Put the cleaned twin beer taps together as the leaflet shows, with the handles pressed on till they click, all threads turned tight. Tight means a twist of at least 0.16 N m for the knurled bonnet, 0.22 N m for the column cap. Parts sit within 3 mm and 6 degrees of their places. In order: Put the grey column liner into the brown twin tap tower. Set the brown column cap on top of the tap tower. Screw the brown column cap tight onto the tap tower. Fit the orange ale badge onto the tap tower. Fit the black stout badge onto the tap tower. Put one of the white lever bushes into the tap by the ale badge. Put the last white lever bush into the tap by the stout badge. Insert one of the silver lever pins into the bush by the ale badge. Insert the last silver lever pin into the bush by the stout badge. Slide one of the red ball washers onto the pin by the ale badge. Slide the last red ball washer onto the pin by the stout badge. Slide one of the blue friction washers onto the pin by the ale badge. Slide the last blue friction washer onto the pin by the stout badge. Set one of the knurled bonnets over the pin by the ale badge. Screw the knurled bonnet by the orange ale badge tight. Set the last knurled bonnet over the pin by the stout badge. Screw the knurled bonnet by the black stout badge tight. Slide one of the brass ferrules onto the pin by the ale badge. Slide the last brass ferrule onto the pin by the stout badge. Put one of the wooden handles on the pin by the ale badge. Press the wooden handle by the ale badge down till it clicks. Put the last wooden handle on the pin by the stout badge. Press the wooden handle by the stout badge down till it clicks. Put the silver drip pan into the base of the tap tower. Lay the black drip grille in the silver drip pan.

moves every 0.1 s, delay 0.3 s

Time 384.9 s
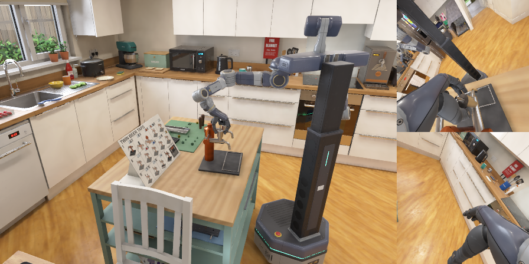C524 R737650749500600500464500593096t515488623i521606624m504606625r487607622l472604602e741657678 L531652596499600500400499498032t515478624i524431626m507431626r490460566l479461560e545592661

Lt500492498i500504498m500503498l500500499
L500500499500500500500t501482496i499506497m499506497r500500497l501500497
Lt502475493i498509496m499510496
Lt501477494i498510497r500500497
L501499499500507500500i498511497m500511496r500500497l501499497e502497506
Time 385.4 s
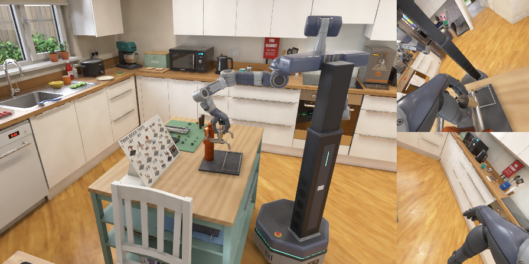C524 R737650750500600500464500593096t515488623i521606624m504606625r487607622l472604602e741657678 L531652596499600500400499498027t516477624i524435625m506434625r490460565l479461559e545592661

L502499499500526500500t501479494
L502499499500541500500r500500497e517505537
L501500500500546500500r500500497l500500498
L502500499500547500500e525505540
L502500499500548500500r500499497l500500498
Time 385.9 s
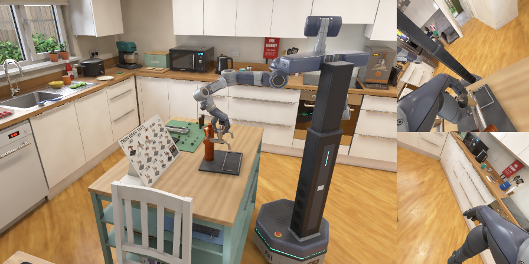C524 R737650749500600500464500593096t515488623i521606624m504606625r487607622l472604602e741657678 L531652596499600500406499533026t516475624i523435625m506434625r491460561l480460555e549593669

L502500499500547500500e526498533
L501500499500547500500
L502500499500545500500r499499499l500499499e519485521
L502500499500540500500e511473512
L501500499500537500500e503460502
